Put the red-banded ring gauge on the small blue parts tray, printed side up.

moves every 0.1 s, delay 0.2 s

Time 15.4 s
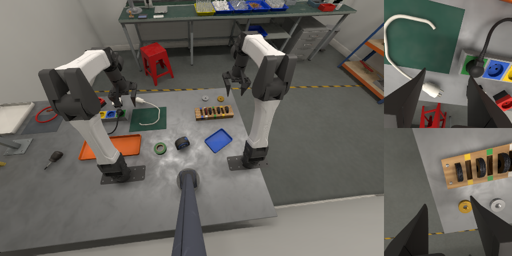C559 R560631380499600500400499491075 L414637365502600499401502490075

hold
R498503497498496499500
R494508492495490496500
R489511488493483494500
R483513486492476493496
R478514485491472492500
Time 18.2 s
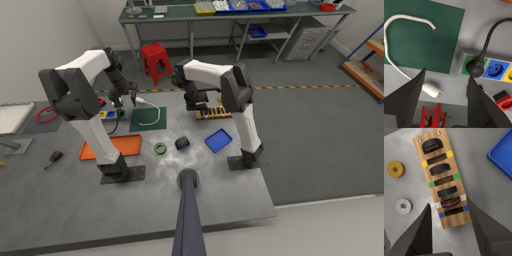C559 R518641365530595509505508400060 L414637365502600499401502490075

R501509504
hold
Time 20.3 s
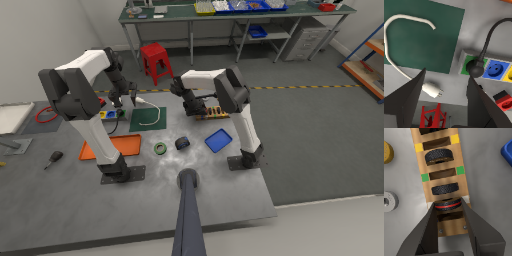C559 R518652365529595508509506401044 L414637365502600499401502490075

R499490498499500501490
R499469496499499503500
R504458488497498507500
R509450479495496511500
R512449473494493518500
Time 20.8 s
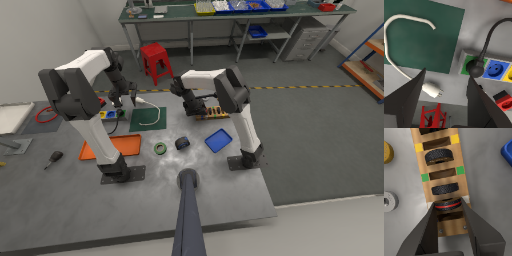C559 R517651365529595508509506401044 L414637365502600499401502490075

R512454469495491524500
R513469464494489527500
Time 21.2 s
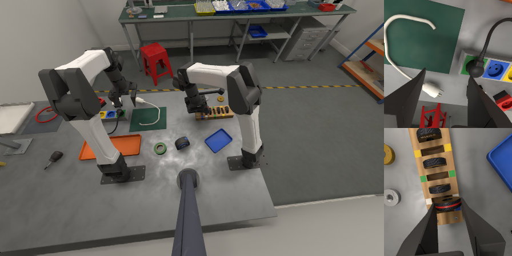C559 R521637358512599507513505401044 L414637365502600499401502490075

R504500467493486532500
R502501469494485533500
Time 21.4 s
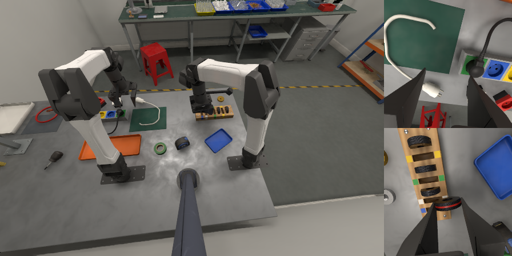C559 R524635352500600503517503401044 L414637365502600499401502490075

R502502469495485534500
R502503469496485534500
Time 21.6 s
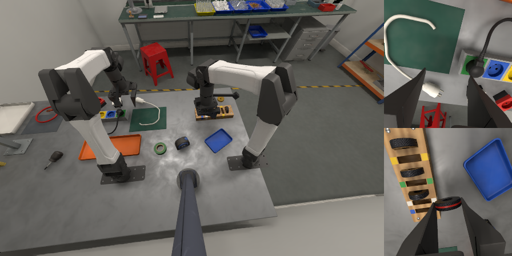C559 R526636347488599499521502402044 L414637365502600499401502490075

R503506468496485533500
R502508468496484533500
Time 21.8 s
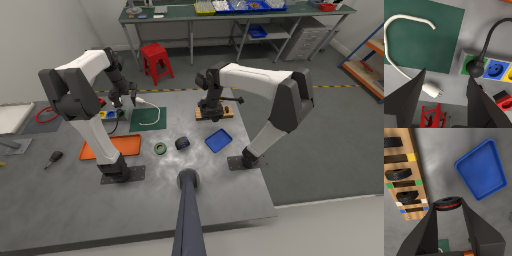C559 R529637343475597496525503403044 L414637365502600499401502490075

R502510467496484532500
R503513464495484532500
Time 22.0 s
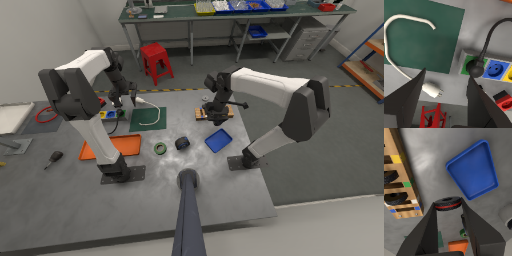C559 R531638338463593493528503404044 L414637365502600499401502490075

R504515461495484531500
R503513464496485528500
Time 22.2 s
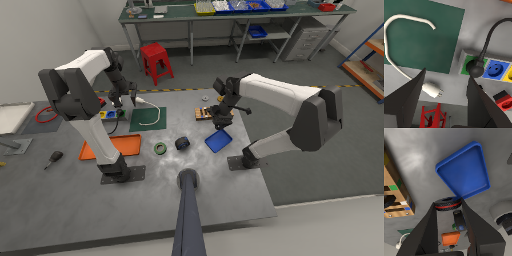C559 R534641333453587488532504405044 L414637365502600499401502490075

R500509469497487525500
R496503477
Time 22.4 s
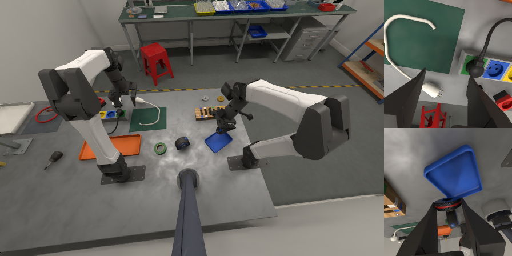C559 R536643330446583485534505406044 L414637365502600499401502490075

hold
hold
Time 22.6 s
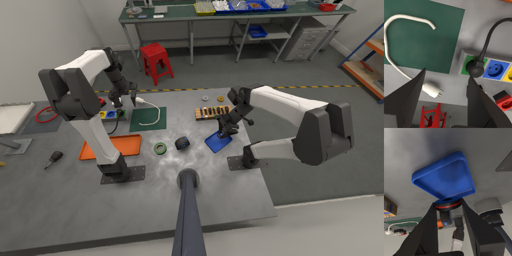C559 R537646325438576480538507408044 L414637365502600499401502490075

hold
R498510496499500505508
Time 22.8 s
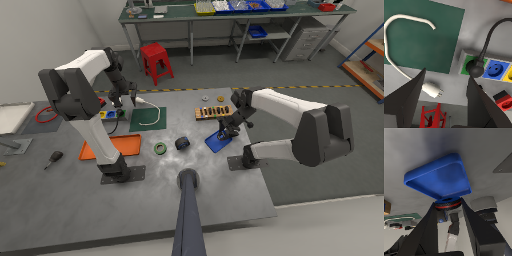C559 R537645324437574479540508409044 L414637365502600499401502490075

R501523498498502504500
R502530500498503504500
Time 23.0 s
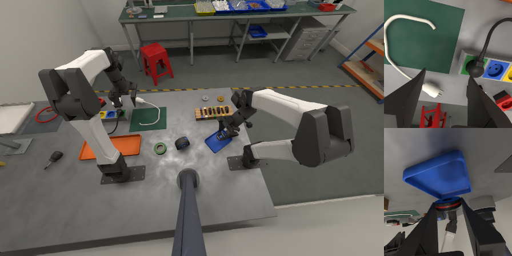C559 R536645324436573478542510410044 L414637365502600499401502490075

R500529504
R498524507
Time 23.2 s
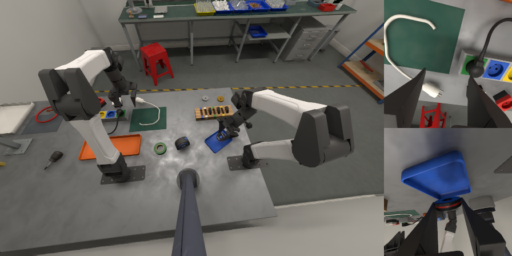C559 R537648323435573478541508409045 L414637365502600499401502490075

R496518509
hold
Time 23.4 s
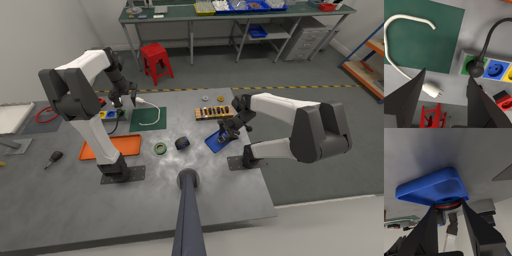C559 R538654323435573477539505408045 L414637365502600499401502490075

R497509506
hold
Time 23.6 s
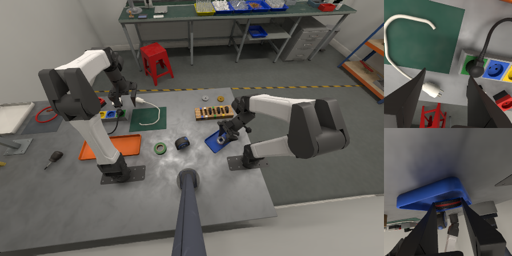C559 R538656323434572477539507408045 L414637365502600499401502490075

hold
R498505503502500501512
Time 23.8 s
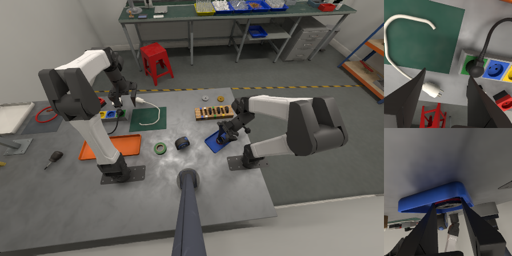C559 R538656324433571478539508408045 L414637365502600499401502490075

hold
R499505503502500501500
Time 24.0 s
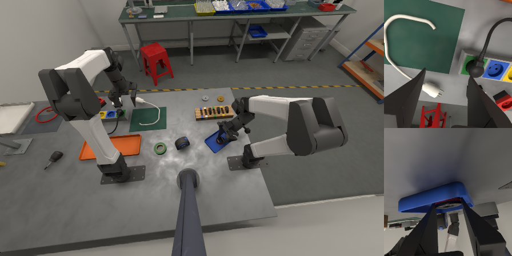C559 R537656324433571478539508408056 L414637365502600499401502490075

hold
R500502502
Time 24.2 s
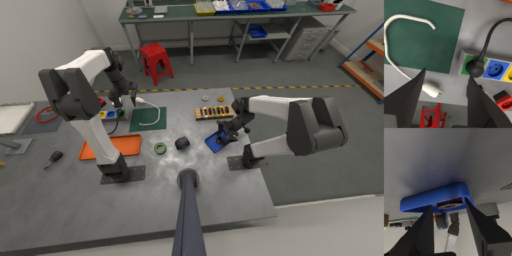C559 R537656324433571478539509408057 L414637365502600499401502490075

R504490504502500499500
R507475506503500497500
R508463505504500495500
R507453503506501491506
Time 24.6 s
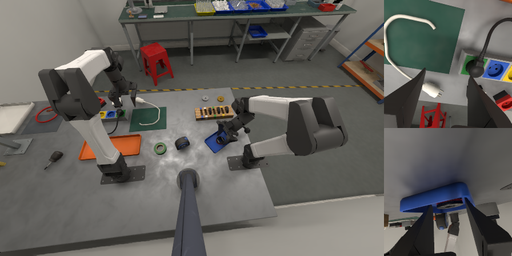C559 R538654324433571478539508408057 L414637365502600499401502490075

R506454498506502487500
R507460489505504483507
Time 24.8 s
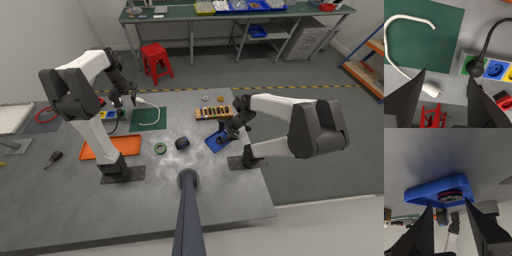C559 R538648327434573482539513409062 L414637365502600499401502490075

R509466487503506480500
R511469490504509479506
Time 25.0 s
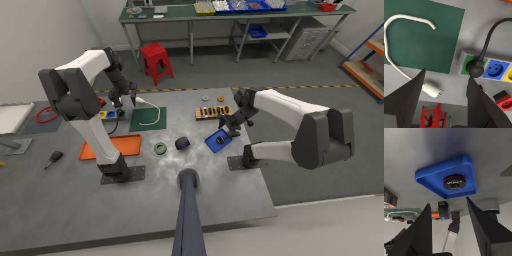C559 R537640326439578485541516410069 L414637365502600499401502490075

R512474494504510481500
R512480497504510484500
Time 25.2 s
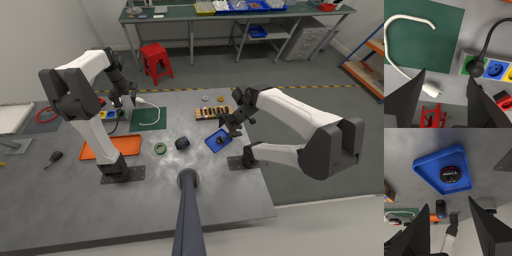C559 R537636325445583488542515410075 L414637365502600499401502490075

R512487499
R510492500
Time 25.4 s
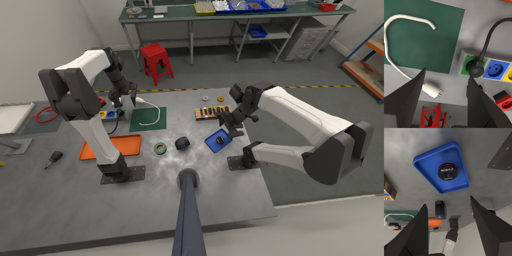C559 R537634324449585490541514410075 L414637365502600499401502490075

hold
hold
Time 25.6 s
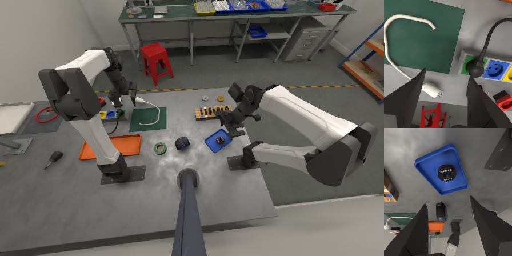C559 R538633324452587492538513409075 L414637365502600499401502490075

hold
hold
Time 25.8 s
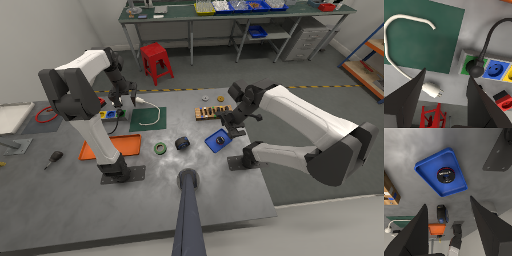C559 R539633324453588493537512408075 L414637365502600499401502490075

hold
hold
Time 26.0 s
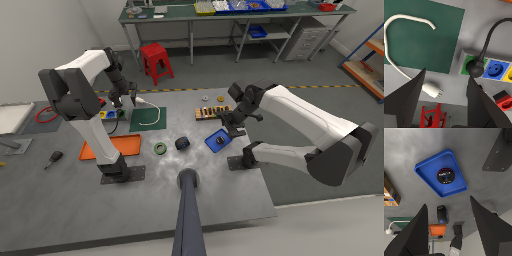C559 R539633324454588493537512408075 L414637365502600499401502490075

hold
hold
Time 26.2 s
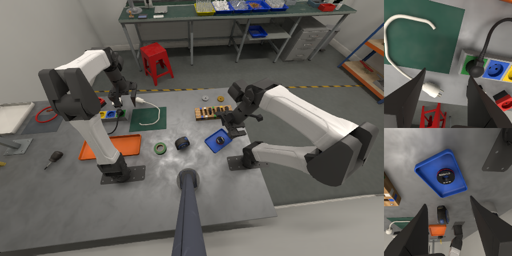C559 R539633324454588493536512408075 L414637365502600499401502490075

hold
hold
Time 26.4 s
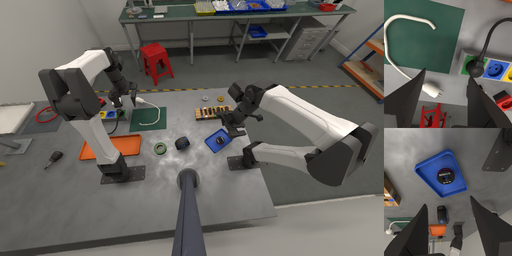C559 R539633324454588493536512408075 L414637365502600499401502490075

hold
hold
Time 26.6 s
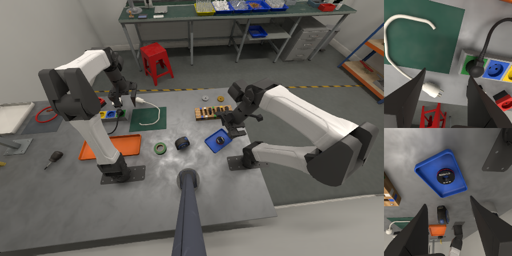C559 R539633324454588493536512408075 L414637365502600499401502490075

done
